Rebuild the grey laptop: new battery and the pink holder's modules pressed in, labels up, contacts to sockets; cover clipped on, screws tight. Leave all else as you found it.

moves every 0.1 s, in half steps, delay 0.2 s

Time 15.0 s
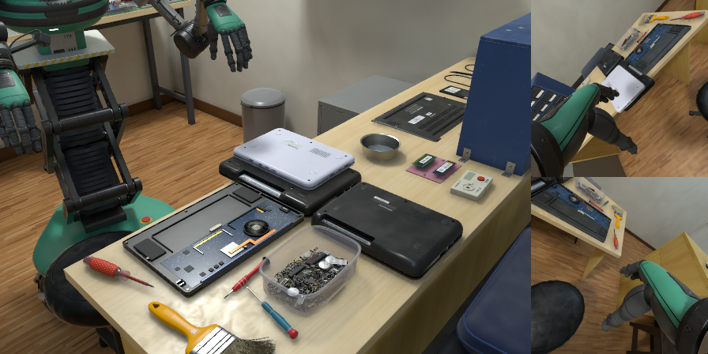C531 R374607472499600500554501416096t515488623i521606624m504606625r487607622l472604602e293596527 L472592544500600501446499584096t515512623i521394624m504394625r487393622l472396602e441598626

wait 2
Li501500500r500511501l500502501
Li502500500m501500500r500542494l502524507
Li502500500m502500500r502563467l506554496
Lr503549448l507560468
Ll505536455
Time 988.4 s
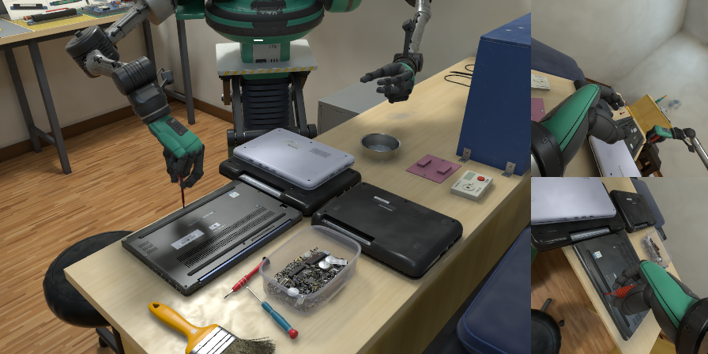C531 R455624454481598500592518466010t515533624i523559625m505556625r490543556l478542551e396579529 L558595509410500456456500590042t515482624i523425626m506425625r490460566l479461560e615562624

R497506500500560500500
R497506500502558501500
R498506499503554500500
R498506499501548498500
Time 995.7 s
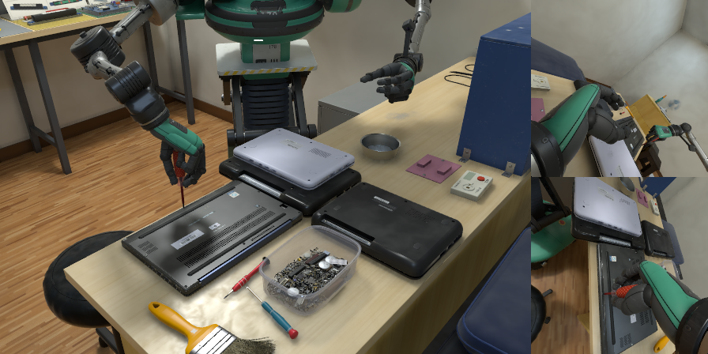C531 R455624454484598492598517514010t515533624i524559625m505556625r490543556l478542551e401578523 L558595509410500456456500590042t515482624i523425626m506425625r490460566l479461560e615562624

hold
hold
R500506500503508500500
R500506500503522500500
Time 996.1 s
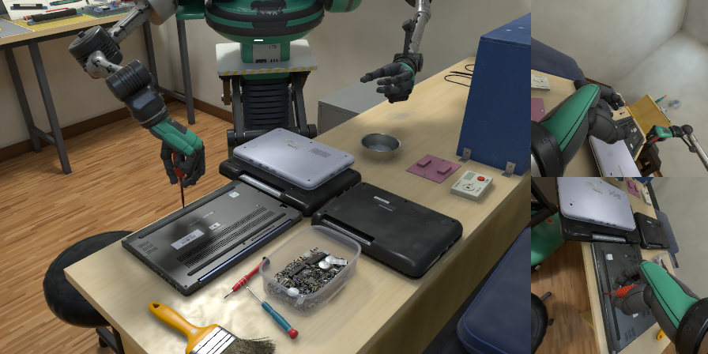C531 R455624454483598493598517505010t515533624i524559625m505556625r490543556l478542551e399578525 L558595509410500456456500590042t515482624i523425626m506425625r490460566l479461560e615562624

R500506500502536501500
R499506502500548500500
R499506502500556500500
R500506500502558501500
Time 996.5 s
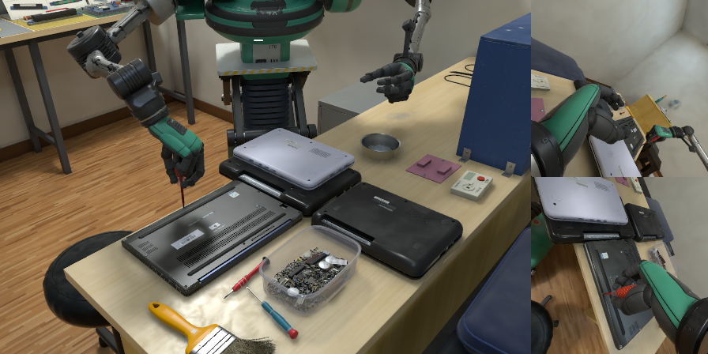C531 R455624454482598497598518486010t515533624i523559625m505556625r490543556l478542551e398579526 L558594509410500456456500590042t515482624i523425626m506425625r490460566l479461560e615562624

R498506499502558501500
R497506500501560498500
R497506500501560498500
R499506502502558501500
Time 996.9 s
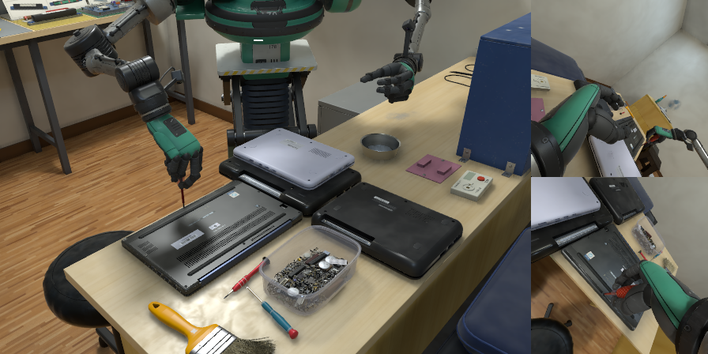C531 R454624454482598504583518448010t515533624i523559625m505556625r490543556l478542551e395579530 L558594509410500456456500590042t515482624i523425626m506425625r490460566l479461560e615562624

R500506500502556501500
R500506500500552500500
R499506502500540500500
hold
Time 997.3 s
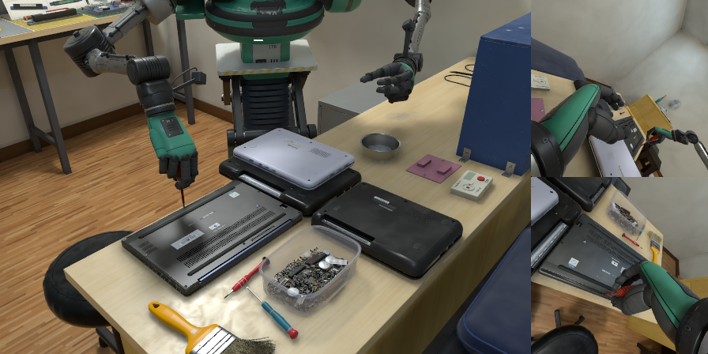C531 R454624454485598511555518418010t515533624i523558625m505556625r490543556l478542551e394580532 L558594509410500456456500590042t515482624i523425626m506425625r490460566l479461560e615562624

R500506500503506500500
hold
hold
R500506503500506500500
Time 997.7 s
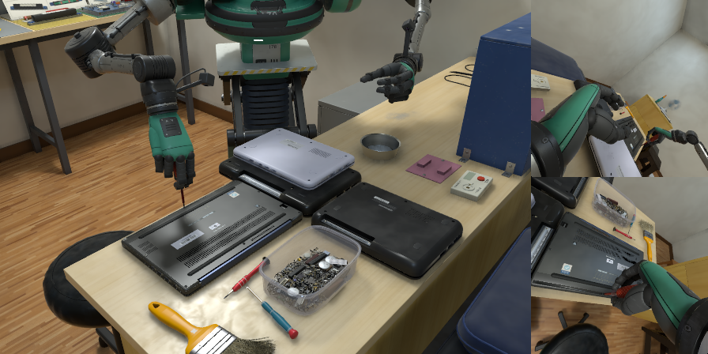C531 R454624454487598513544518412010t515533624i523559625m505556625r490543556l478542551e394581532 L558594509410500456456500590042t515482624i523425626m506425625r490460566l479461560e615562624

R500506503500520500500
R499506502500534500500
R499506502502546501500
R499506502502552501500
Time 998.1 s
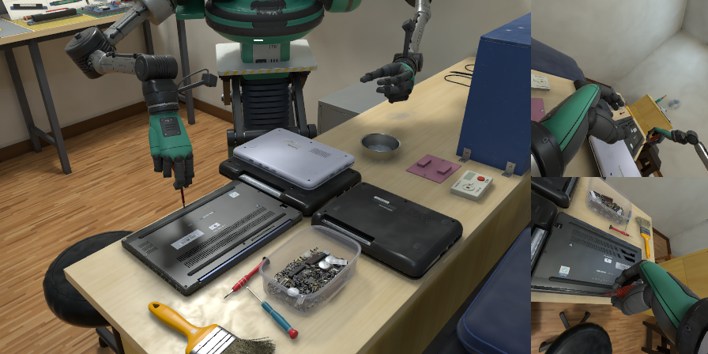C531 R454624454488598514535517408010t515533624i523559625m505556625r490543556l478542551e394581532 L558594509410500456456500590042t515482624i523425626m506425625r490460566l479461560e615562624

R497506500502556501500
R497506500501558498500
R497506500501562498500
R496506502502564501500
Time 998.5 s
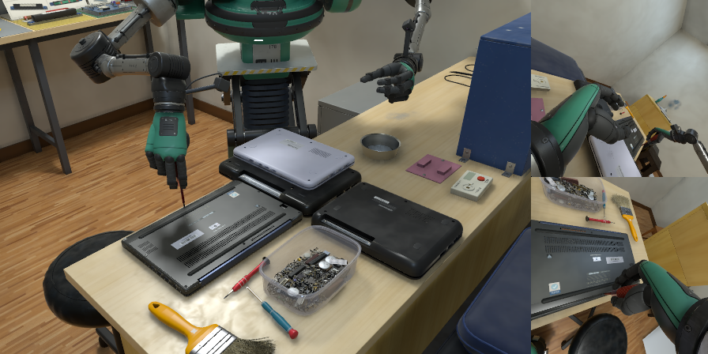C531 R454624454494598518498518402010t515533624i523559625m505556625r490543556l478542551e397583531 L558594509410500456456500590042t515482624i523425626m506425625r490460566l479461560e615562624

R499506502502564501500
R499506502502560501500
R497506503502554501500
R499506502502540501500
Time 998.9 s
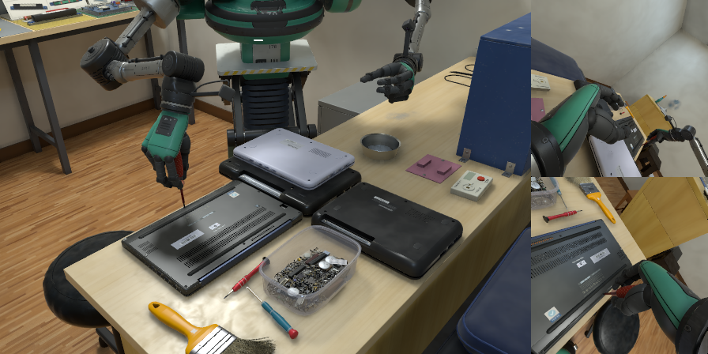C531 R453624454503598518455518412010t515533624i523558625m505556625r490543556l478542551e403587528 L558594509410500456456500590042t515482624i523425626m506425625r490460566l479461560e615562624

R499506502500520500500
hold
hold
R500506500502500501500
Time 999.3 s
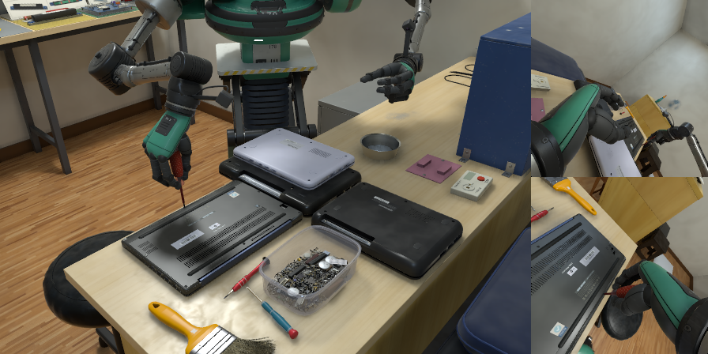C531 R453624454507598517436518425010t515533624i523558625m505556625r490543556l478542551e408589526 L558594509410500456456500590042t515482624i523425626m506425625r490460566l479461560e615562624

hold
hold
R502496501
R502486501500492500500
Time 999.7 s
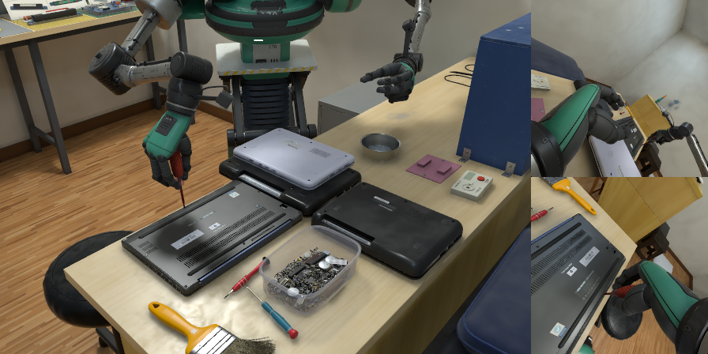C531 R453624454507598517436518425010t515533624i523558625m505556625r490543556l478542551e408589526 L558594509410500456456500590042t515482624i523425626m506425625r490460566l479461560e615562624

R503486500500456500500
R503492500500418500500
R504498501500398500500
R504498501500394500500e449470525
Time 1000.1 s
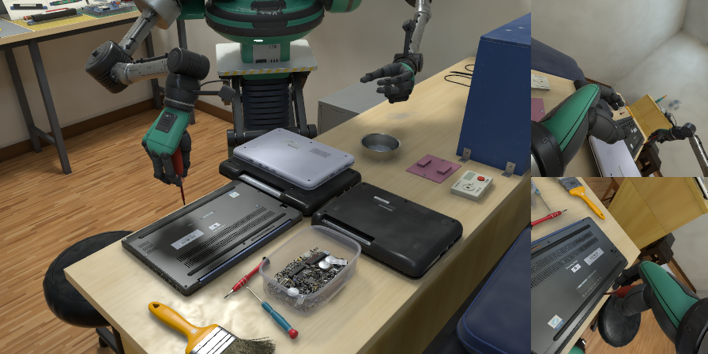C531 R454623454503598519453518414010t515533624i524559625m505556625r490543556l478542551e406588526 L558595508410500456456500590042t515482624i523425626m506425625r490460566l479461560e615562624

R504498501500392500500
R506498502498392499500
R505498504498394499500
R502498504498394499500
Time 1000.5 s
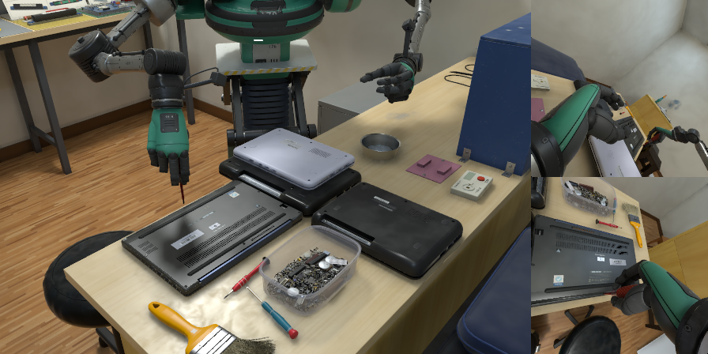C531 R454622454488598516526519405010t515533624i524559625m505556625r490543556l478542551e397582531 L558594508410500456456500590042t515482624i523425626m506425625r490460566l479461560e615562624

R502498501500392497500
R502500501500392497500
R502498504500394497500
R500498503500394500500
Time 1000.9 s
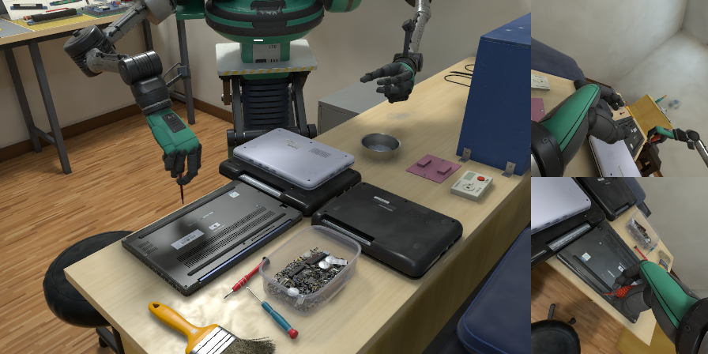C531 R454622455481598504585518451010t515533624i524559625m505556625r490543556l478542551e394579531 L558594509410500456456500590042t515482624i523425626m506425625r490460566l479461560e615562624

R500498503500394500500
R499500504500394500500
R497500503501392498500
R496500502500392500500
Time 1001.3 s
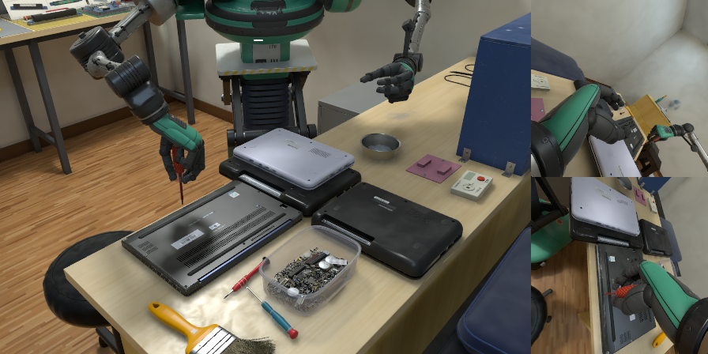C531 R454622455484598489595518524010t515533624i524559625m505556625r490543556l478542551e400579524 L558594508410500456456500590042t515482624i523425626m506425625r490460566l479461560e615562624

R497500500500394500500
R497500500502402501500e537466460
R497500500502436501500
hold
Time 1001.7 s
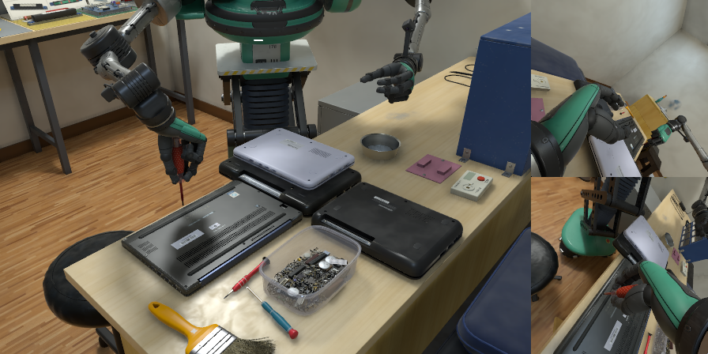C531 R454623455498598482552517584010t515533624i524559625m505556625r490543556l478542551e410576516 L558594508410500456456500590042t515482624i523425626m506425625r490460566l479461560e615562624

hold
hold
R500506500
R502512501t503516495
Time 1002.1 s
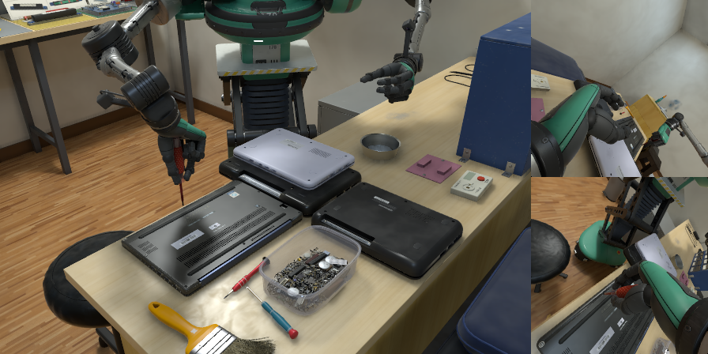C531 R454623455501598482535516592010t515533624i524559625m505556625r490543556l478542551e413572512 L558594508410500456456500590042t515482624i523425626m506425625r490460566l479461560e615562624

hold
hold
hold
hold
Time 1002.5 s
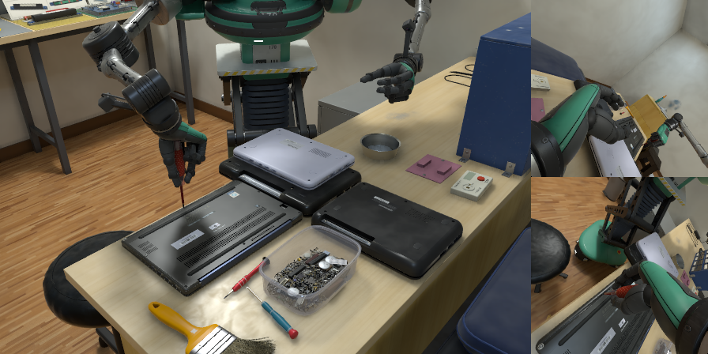C531 R454624455501598482535516592010t515533624i524559625m505556625r490543556l478542551e413573513 L558595508410500456456500590042t515482624i523425626m506425625r490460566l479461560e615562624

R502502501
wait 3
R500500500
R500498500
R502498501
hold
hold
R500502500
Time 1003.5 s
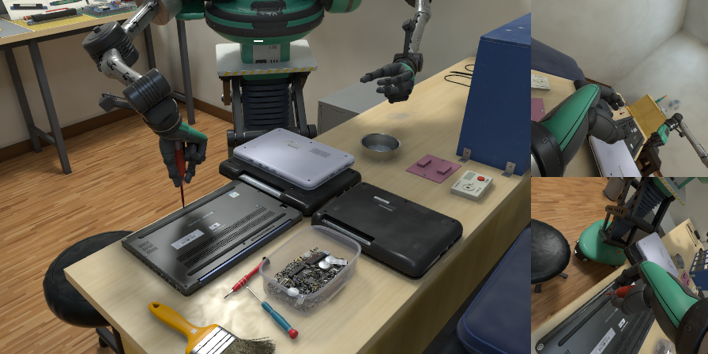C531 R455624455500598482535517592010t516533624i524559625m505556625r490543556l478542551e413573513 L558595508410500456456500590042t515482624i523425626m506425625r490460566l479461560e615562624

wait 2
R500502500500502500500
R500502500500514500500
R500502500500530500500
R501504498500548500500
R501504498500560500500
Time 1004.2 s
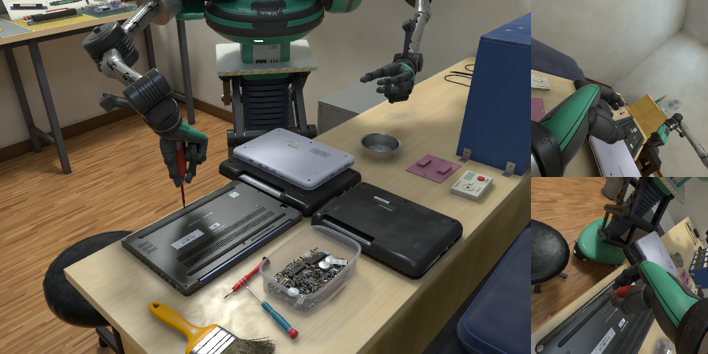C531 R455624455500598482538517591010t515533624i524559625m505556625r490543556l478542551e412573513 L558595509410500456456500590042t515482624i523425626m506425625r490460566l479461560e615562624

R501504498500572500500
R498504499500580500500
R498504499500582500500
R498504499500580500500
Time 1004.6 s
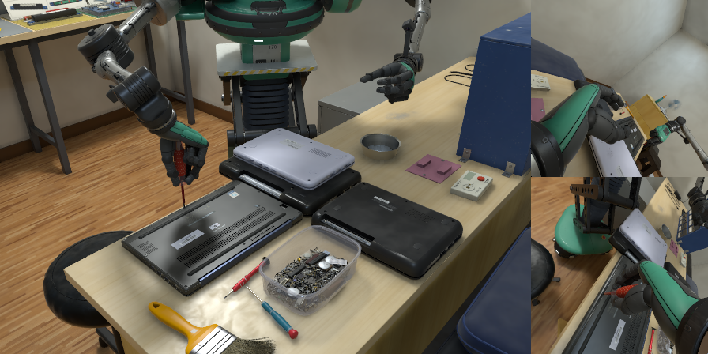C531 R455624455492598484571517568010t515533624i524559625m505556625r490543556l478542551e408576517 L558594509410500456456500590042t515482624i523425626m506425625r490460566l479461560e615562624

R498504499500572500500
R500504500500558500500
R500504500500534500500
hold
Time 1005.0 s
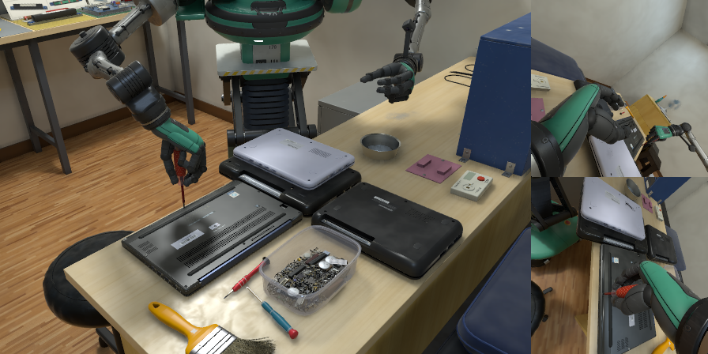C531 R455624455484598490597518519010t515533624i524559625m505556625r490543556l478542551e400578524 L558595509410500456456500590042t515482624i523425626m506425625r490460566l479461560e615562624

hold
R497504500501502498500
R498506499501516498500
R498506499500532500500
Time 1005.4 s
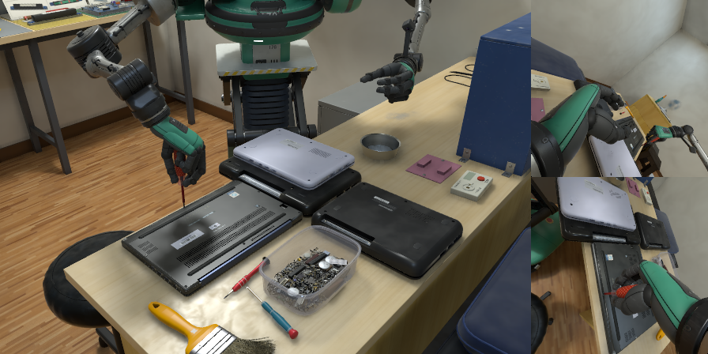C531 R455624455483598492598518505010t515533624i523559625m505556625r490543556l478542551e398578526 L558595509410500456456500590042t515482624i523425626m506425625r490460566l479461560e615562624

R500504497502550501500
R498504496502564501500t501516495
R498506496500572500500
R497506497500576500500
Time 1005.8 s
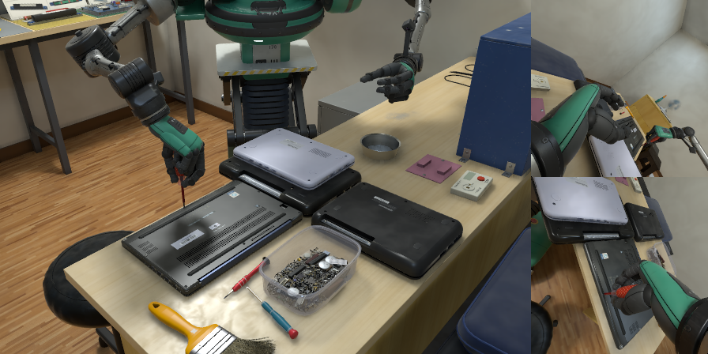C531 R455624455482598496597518484010t515533624i524559625m505556625r490543556l478542551e397578528 L558594509410500456456500590042t515482624i523425626m506425625r490460566l479461560e615562624

R497504497501578498500
R498506496500576500500
R498506496500570500500
R497504497500558500500
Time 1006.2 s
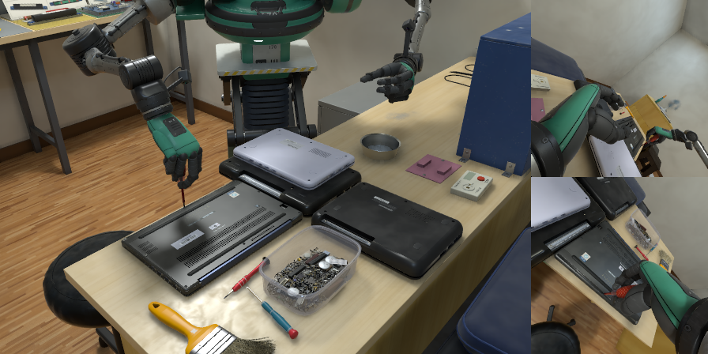C531 R454624454482598507575518437009t515533624i523559625m505556625r490543556l478542551e394579531 L558594509410500456456500590042t515482624i523425626m506425625r490460566l479461560e615562624

R498504499500534500500
R500506500500514500500
hold
hold
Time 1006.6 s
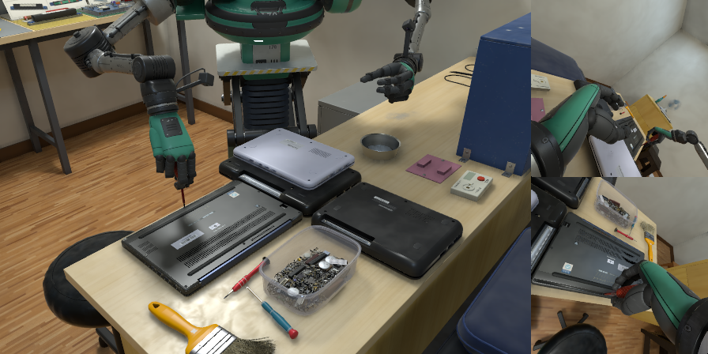C531 R454624454486598513545518412010t515533624i523558625m505556625r490543556l478542551e394580532 L558594509410500456456500590042t515482624i523425626m506425625r490460566l479461560e615562624

R500504500500502500500
R498504499500514500500
R498506499500530500500
R497506500500548500500
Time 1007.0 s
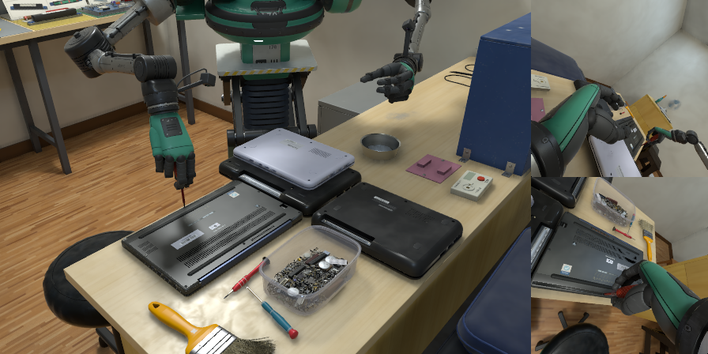C531 R454624454487598513542518411010t515533624i523558625m505556625r490543556l478542551e394580532 L558594509410500456456500590042t515482624i523425626m506425625r490460566l479461560e615562624

R496504499500560500500
R496506499500570500500
R496506499502578501500
R494504501502582501500
